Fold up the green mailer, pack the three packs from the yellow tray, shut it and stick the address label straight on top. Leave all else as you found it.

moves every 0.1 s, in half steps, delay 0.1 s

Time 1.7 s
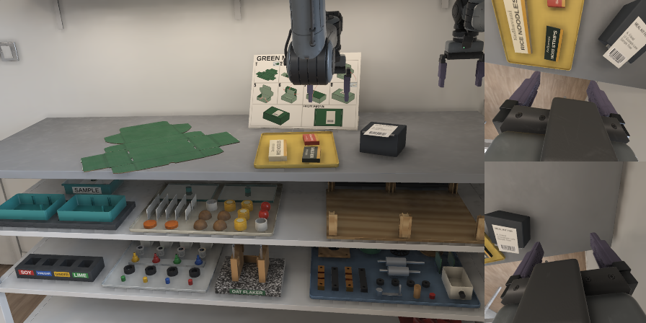C522 R660587588500600500598500482094e652532498 L559590579500600500598500482094e533545493

hold
R500494500 L500494500
R500480500e500482500 L500480500e500482500
R500464500e500464500 L500464500e500464500
R501454503e500456500 L499454502e500456500
R500456500e500458500 L500456500e500458500
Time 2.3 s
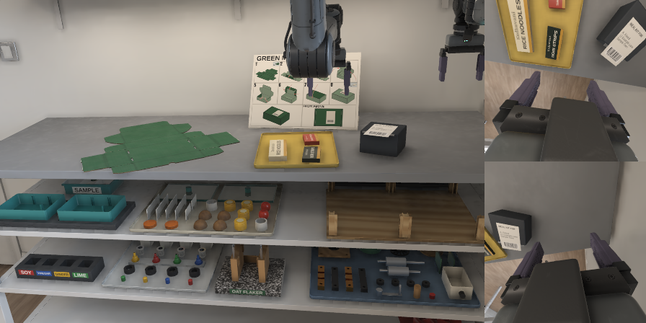C522 R660581588500600500598500482094e652528498 L559584579500600500598500482094e533542493

R500464500e500458500 L500464500e500458500
R500480500e500470500 L500480500e500470500
hold
hold
hold
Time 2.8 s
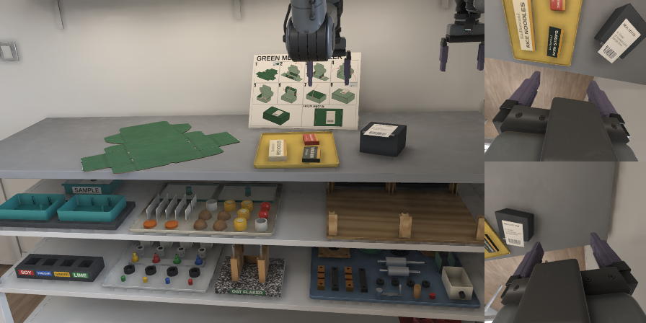C522 R660575588500600500598500482094e652520498 L559578579500600500598500482094e533533493

hold
R500502494500500500460 L499500496500500500460
R495514458500500500460 L495512473500500500460
R487528420500500500460 L488526449500500500460
R484538397 L485532433
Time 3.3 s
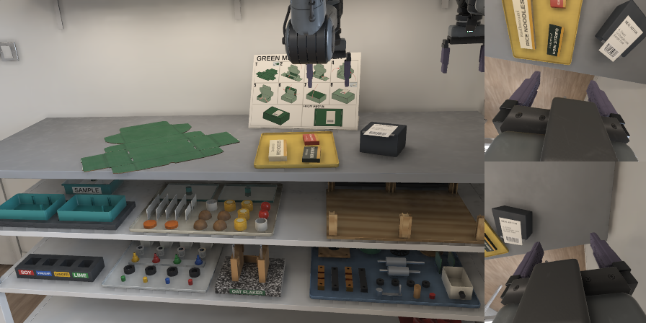C522 R659577582500600500598500482094e652523494 L558579576500600500598500482093e532534490

R486534400500500500460 L485530438500500500460
R486532404500500500460 L485530440500500500460
R485534402498500499460 L485530438500500500460
R485536402498500499460 L486530436500500500460
R487534403500500500464 L485530438500500500466
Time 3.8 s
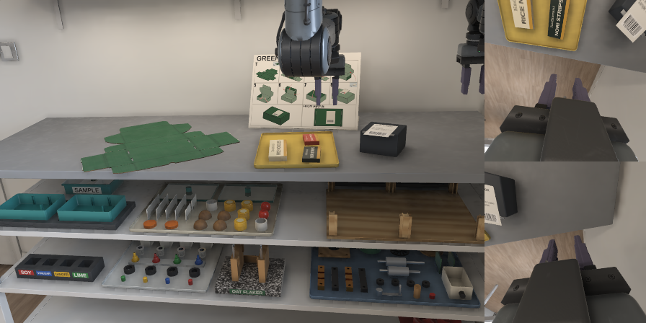C522 R655585558500600500598500482035e649535467 L554587560500600500598500482034e527537473

R487534403 L485530438
R487534403 L485530438
R487534403 L485530438
R487534403 L485530438
R487534403 L485530438
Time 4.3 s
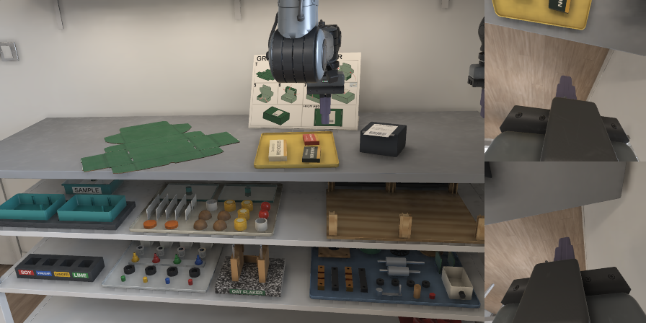C522 R651596528500600501598500482000e647537440 L550596541500600500598500482000e522536456

R486532411 L486528442
R491518446 L491516465
R498506482 L497504490
hold
L500500500
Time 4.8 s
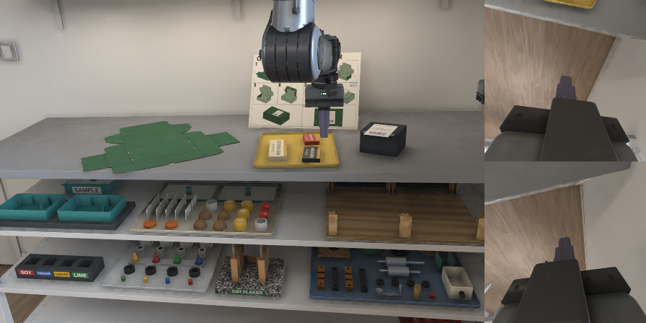C522 R649601513500600501598500482000e647534423 L547601531500600500598500482000e518534446

hold
B502502501
B506507504
B511512507
B516516510
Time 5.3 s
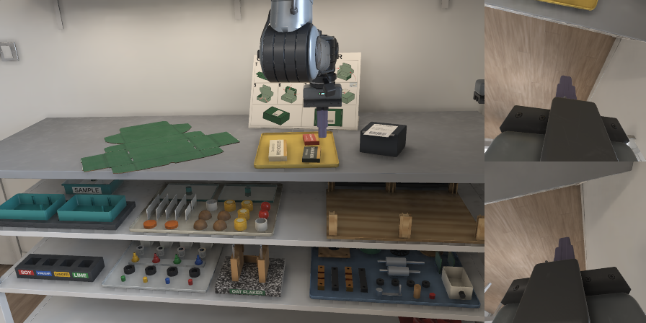C522 R647601515500600500599500483000e646534424 L545601532500600500599500483000e517534447

B520520513
B524525516
B527530518
B531534521
B534537523
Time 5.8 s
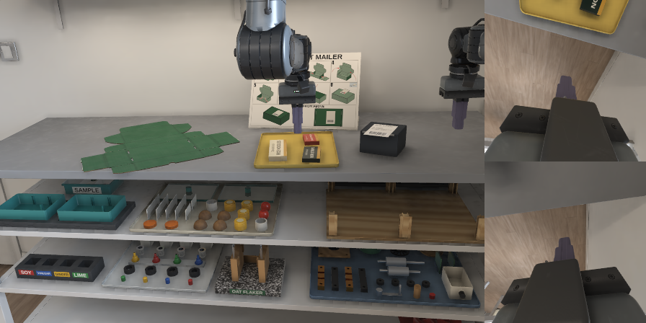C522 R632601533500600500599500489000e637534441 L529601545500600500599500489000e507534457

B537540525
B540543526
B543545528
B544548530
B546550531
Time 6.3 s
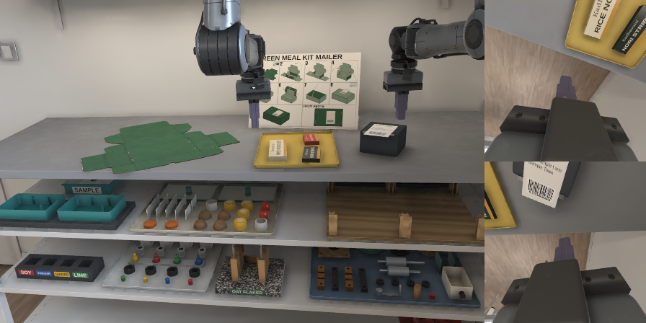C522 R603601563500600500600500499000e618534471 L500601564500600500600500499000e488534473

B547552531
B548552532
B548553533
B548553533
B548553532
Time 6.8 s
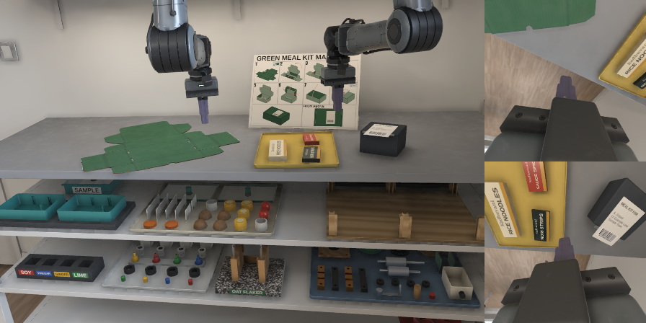C522 R564601595500600500599500511000e591534504 L461601583500600500599500511000e461534491

B548552531
B547550531
B545549530
B543547529
B541545528
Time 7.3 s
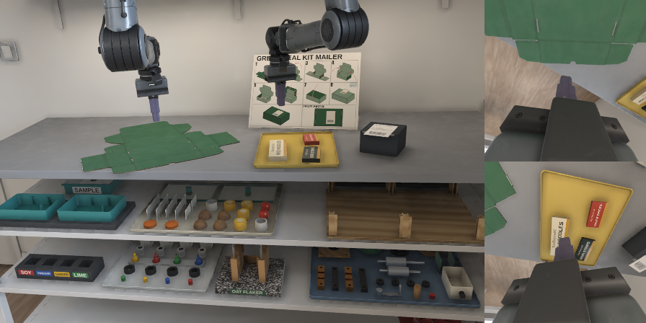C522 R523601621500600500597500523000e560534535 L422601597500600500597500523000e432534506

B538541526
B535538523
B533535521
B529531519
B525527517
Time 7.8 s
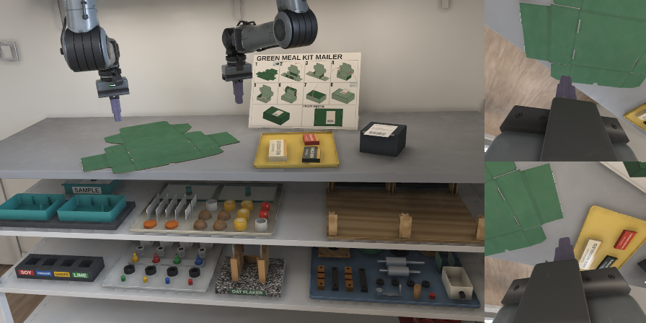C522 R492601636500600500595500531000e532534556 L393601603500600500595500531000e408534515

B521522514
B517518511
B513514509
B509509506
B504504503
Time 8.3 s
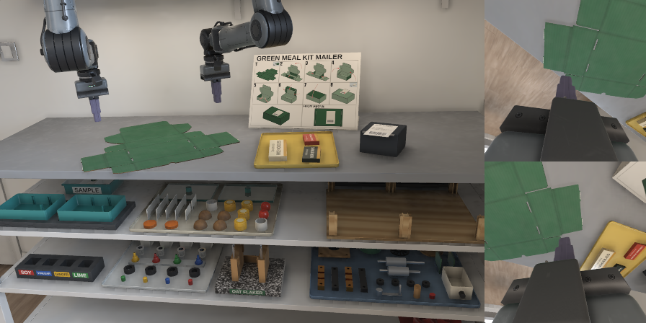C522 R471601644500600500593500536000e517534565 L375601606500600500593500536000e396534518

hold
hold
hold
hold
hold
R490522522 L490522522
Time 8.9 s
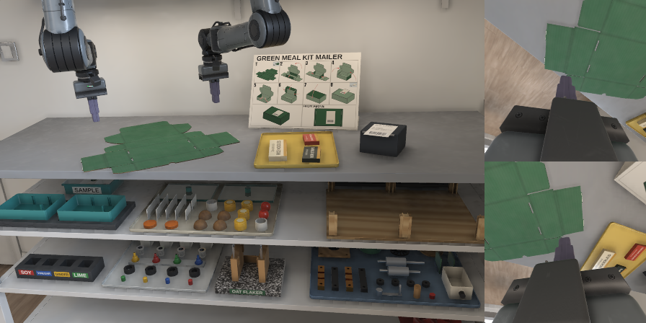C522 R471601644500600500593500537000e516534566 L375601606500600500593500537000e395534518

R478546545 L480546546
R474552559 L476552559
R475552555 L477552554
R476552551 L479552550
R476550553 L477552554
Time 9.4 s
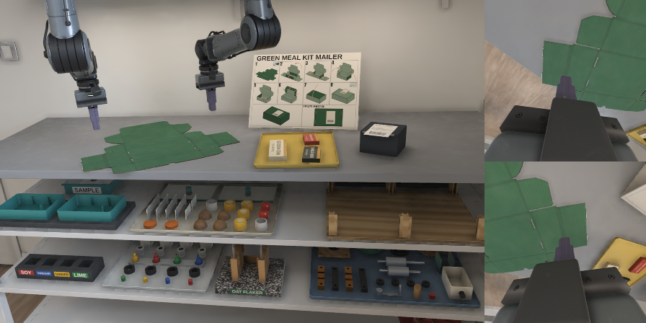C522 R466612655500600500593500537000e510536578 L370612617500600500593500537000e392536532

R476550553 L477552554
R476552553 L477552554
R476552553 L477550554
R477548549 L479546550
R486528529 L488528530
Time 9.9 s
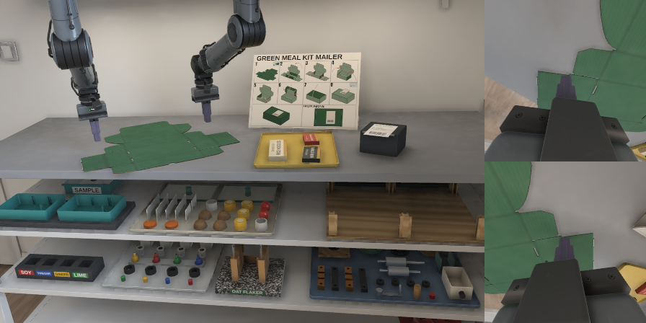C522 R459627670500600500593500537000e500536597 L364627632500600500593500537000e387537551

hold
R501502496
hold
R499502502 L497502501
R499518497 L500520500
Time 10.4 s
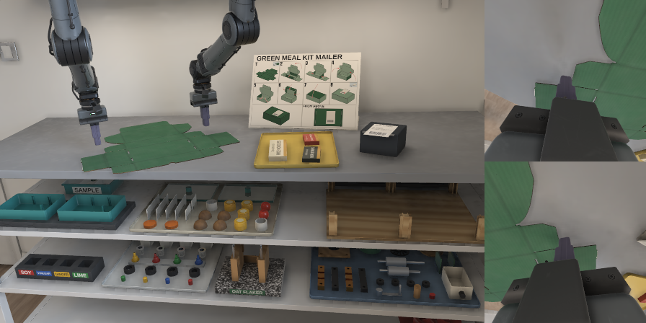C522 R457630673500600500593500537000e497535602 L362630635500600500593500537000e385536557

R498534495 L503536499
R496534499 L504536499
R496528499 L504528501
R491516495 L509516503
R487506495 L515506505
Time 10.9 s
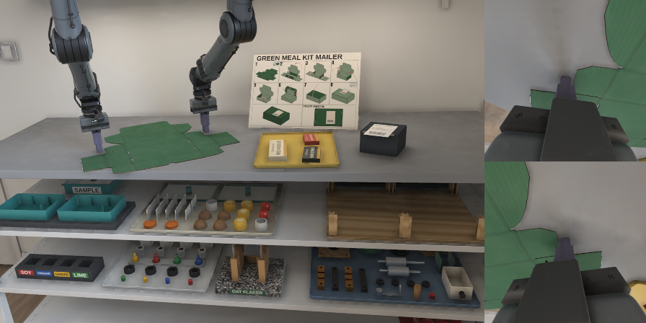C522 R457638673500600500593500537000e495534606 L363638635500600500593500537000e384535561

R489500494 L515502505
R489498494 L513500505
R491492495 L511492504
R491482495499498502500 L513484505501500498500
R489478494 L513478505
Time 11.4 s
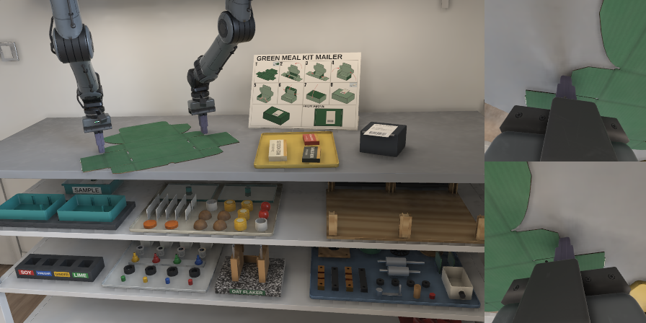C522 R455637672501600501593499536000e494534606 L364638636499600500593501537000e384535562

R487478495 L513478505
R485478495 L513478505
R486476493 L514476507
R484478492 L516476508
R482478492 L521478507
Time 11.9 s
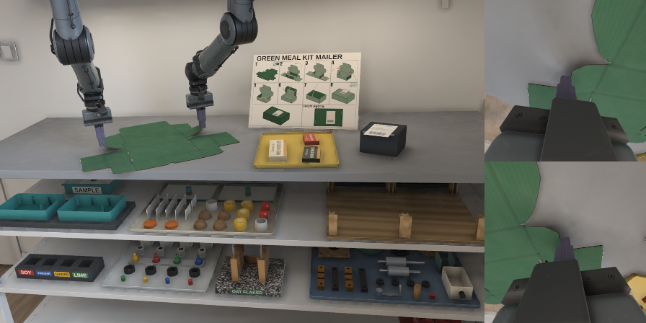C522 R454631672501600501593499537000e496535602 L366631637499600500593501537000e386535558

R478480490 L523480508
R482482492496498505500 L521482507502500494500
R500494500492498516500 L502494501506500483500
R522512510488500528500 L477512492512502470500
R534538512486500533500 L467538485514500467500
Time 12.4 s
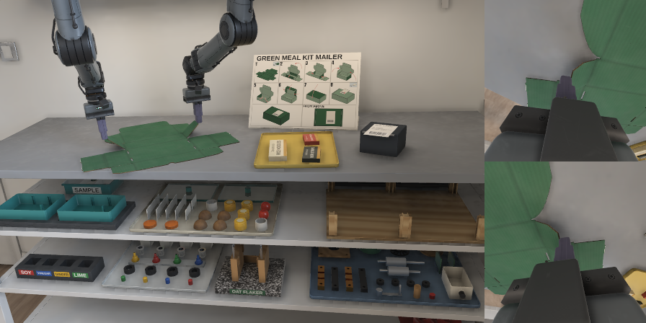C522 R452626671496600498593504537000e495536599 L368627638504600501593496537000e388536557

R528554510486500533500 L473554487513500468500
R511542504492500523500 L491542497510500478500
R496520501498500512500 L503520503506500489500
R487510494498500506500 L511508504502500494500
R484502492496500505500 L517502506502500494500
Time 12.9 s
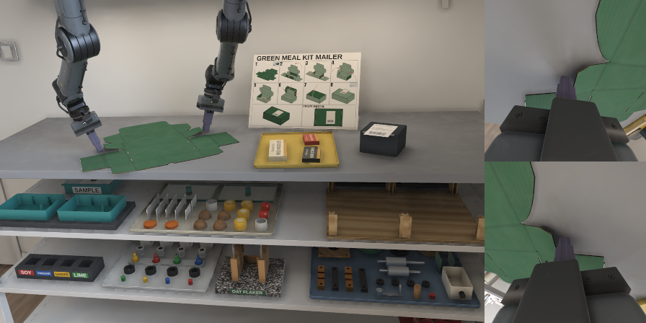C522 R456636673473596489589529536000e491534606 L364636636527596511589471535000e386534565

R485494495493500514500 L514494507505500485500
R491486497489500526500 L509488503512500472500
R487480494487500532500 L513480505513500468500
R482474492488500530500 L519474506512500472500
R478470490494500517500 L522470510508500484500
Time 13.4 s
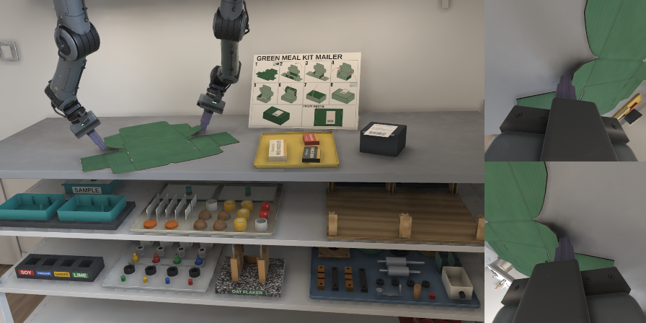C522 R453634671456588482582547533000e489532611 L367634637544588517582453533000e384532570

R476468490 L526468509502500494500
R469472485501500498500 L532470511497500501500
R463476485503500492500 L537476515496500507500
R455486484505500487500e489506465 L544486519495500513500e529506478
R450496481505500485500e500506468 L550498521495500515500e514508471
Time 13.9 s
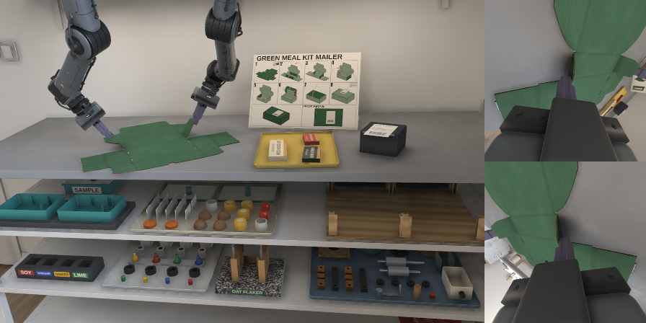C522 R445626668452586481579552532000e483533605 L375626640548586519579448532000e393532570

R452508479506500483500 L550508519493500514500e510506478
R452518479508500484500 L549516519492500516500
R458526481508500484500 L543526517494500517500
R463534483505500485500 L537534515495500515500
R472538488504500489500 L528538510496500511500
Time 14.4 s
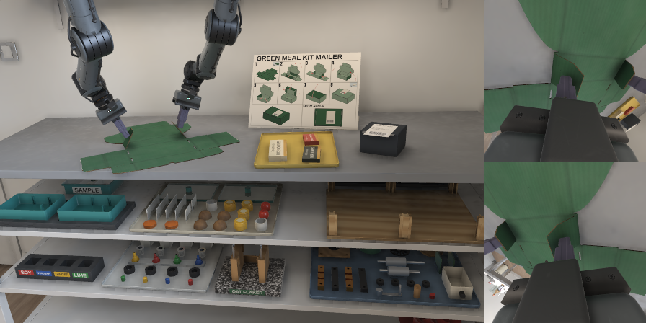C522 R432629663466593487586536535000e483534599 L388629646534593513586463534000e396534565

R481536494 L518536508497500508500
R492522497503500499500 L508524503
R498508499 L502508501
R501502498500500500500
R503496499 L496496499
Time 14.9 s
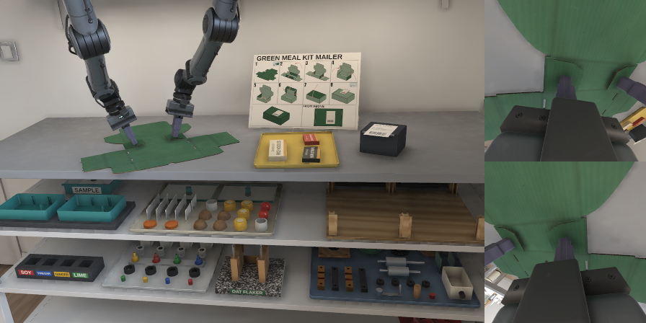C522 R427636661471595489588531535000e482533604 L392636647528595511589469535000e394533568

R519470506503500492500 L482470492498500506500
R540444514505500485500 L462444483495500515500
R564448518506500481500 L443448468492500518500
R580466519509500480500 L428466458492500518500
R590478514508500482500 L425478447492500518500
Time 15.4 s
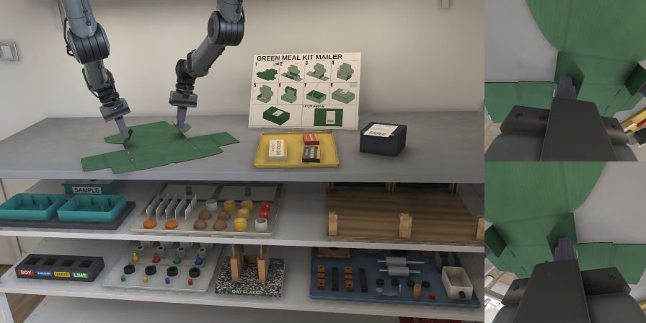C522 R436627664480598492591521536000e487535597 L385627643520598508591479536000e394535560

R592484504505500485500 L431484436495500515500
R595492494505500487500 L438492428495500513500
R594496485504500489500 L441496425494500513500
R593500481504500489500 L446500424494500511500
R589504482504500489500 L449504426496500511500
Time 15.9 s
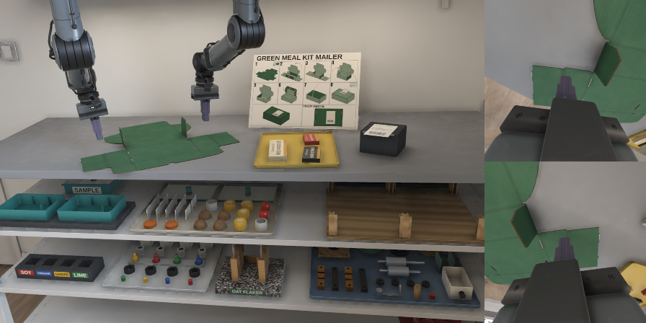C522 R461623664494600498593506537000e502537589 L366623626506600502593494537000e389537544

R581512479503500492500 L457512428497500508500
R575520479501500496500 L462520432
R569528477 L465530435
R561532476 L471532442
R537522485 L483520463
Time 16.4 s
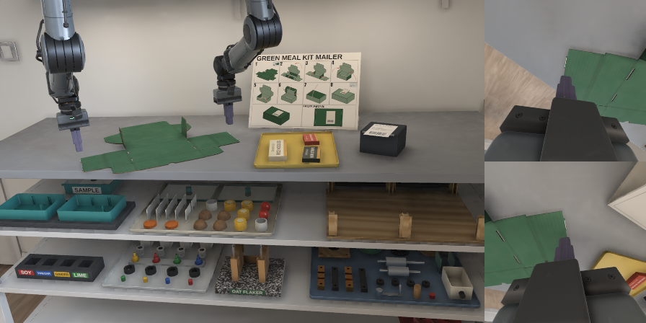C522 R483627658500600500593500537000e513536581 L354627607501600500593499537000e387536531

R512506496
L499500502499500502500
hold
hold
R497522503 L501520503
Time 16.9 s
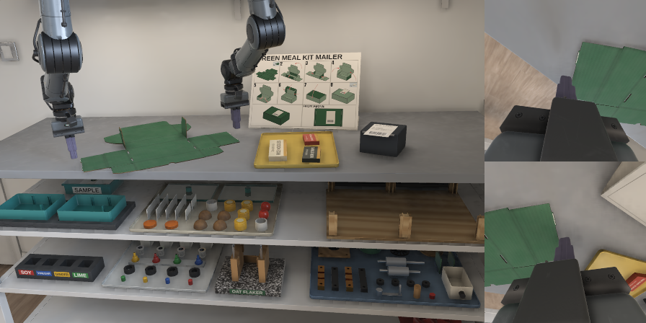C522 R487630656500600500593500537000e514536579 L352630602500600500593500537000e387536528

R493540502 L501540503
R493540502 L501540504
R494530498 L502530501
R492516497 L507516504
R489504494 L513506505
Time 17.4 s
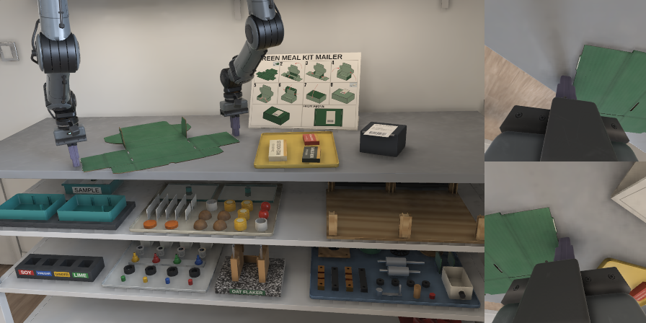C522 R486638656500600500593500537000e514536583 L352638603500600500593500537000e384536532

R485502495 L515502505
R491500497 L511500504
R492492497 L508492503
R492482497 L508482503501500498500
R491476497 L509478503
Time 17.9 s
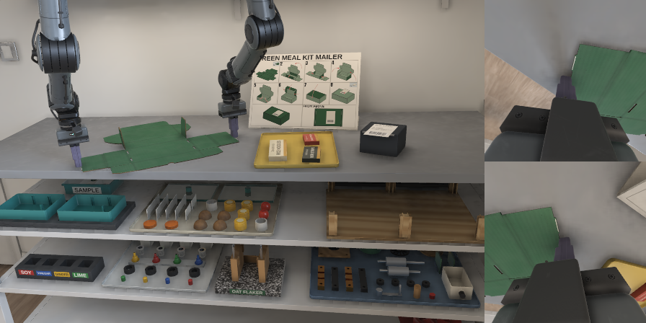C522 R485638655501600500593499537000e514537583 L354638603499600500593501537000e385536532

R491476495 L511476504
R487474494 L513474505
R486472493 L515472505
R482472492 L519472506
R478474490 L523474508
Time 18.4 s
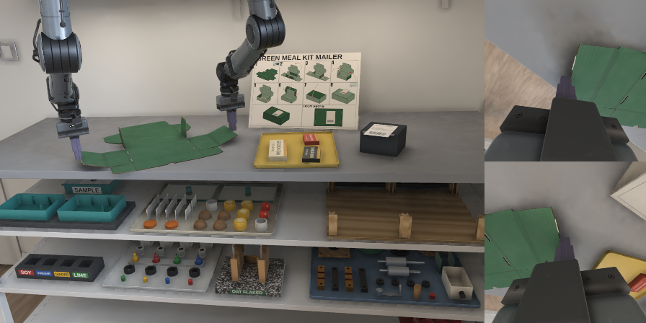C522 R484630655501600500593499537000e514536580 L355631604499600499593501537000e387536529

R476474490 L524474510
R478476490 L522476510
R500490500 L500488500
R524500504 L482500485
R530496474 L498496463
